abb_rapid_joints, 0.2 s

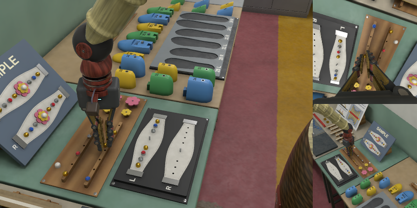R joints 5 29 33 83 1 34 70, 636 -45 53, 1 0 -100, 96 26 1, 8. Torso joints 254. Camera 362 523 651, 19 -77 -62, -97 -23 0
MoveAbsJ [4.5,29.5,32.7,82.7,0.7,34.4,69.6], vmax, fine, tool0;
g_MoveTo 7.6;
Set_torso [254.4];

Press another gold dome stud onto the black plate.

MoveAbsJ [5.4,27.1,33.0,84.8,0.1,34.6,69.2], vmax, fine, tool0;
g_MoveTo 0.0;
